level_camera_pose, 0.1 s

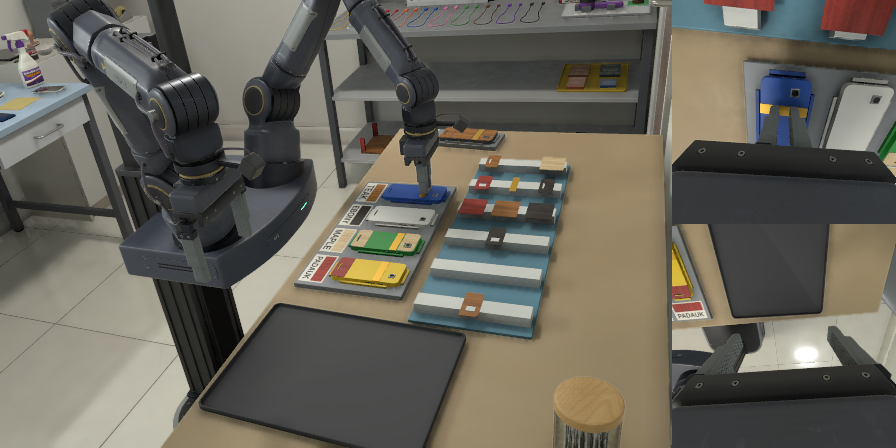R -232 485 804, 0 100 0, -38 0 -92, 110. L 103 674 1292, 0 100 0, -38 0 -93, 13. Base. Camera 712, -7 50 86, 99 14 0
R442621451500600500462500408110 L526669573500600500462500407013 B500500500

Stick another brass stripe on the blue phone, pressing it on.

L526670573500600500462500407013
